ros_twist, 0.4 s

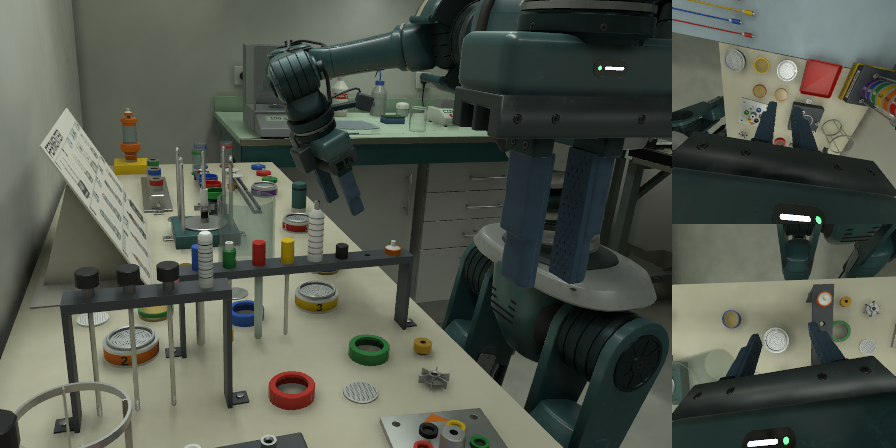R 270 -152 198, -43 -8 -90, -20 98 1, 66. L 363 417 332, 0 1 -100, 100 -6 0, 22. Base. Camera 580 661 449, -33 -89 -32, -94 33 5

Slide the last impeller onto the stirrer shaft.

right_twist: {linear: {x: -0.047, y: 0.160, z: -0.013}, angular: {x: 0.15, y: -0.32, z: 1.21}}
right_gripper: {position: 0.066}
left_twist: {linear: {x: 0.000, y: 0.000, z: 0.000}, angular: {x: 0.00, y: 0.00, z: 0.00}}
left_gripper: {position: 0.022}
cmd_vel: {linear: {x: 0.000, y: 0.000}, angular: {z: 0.000}}
